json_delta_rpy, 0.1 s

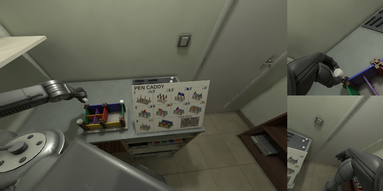R 524 -265 486, 0 0 -100, 100 0 0, 81, tips 13 -11 103, 18 89 104, 3 90 105, -10 90 102, -24 88 86. L 314 494 155, 1 0 -100, -81 -59 -1, 17, tips 12 -24 104, 20 -54 105, 5 -53 105, -8 -34 48, -18 -34 44. Base. Head 23 49. Camera 123 31 598, 61 26 -75, 39 -92 0

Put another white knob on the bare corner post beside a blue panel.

{"left": {"position": {"x": 0.3, "y": -0.3, "z": -6.1}, "grip": 0.03}}
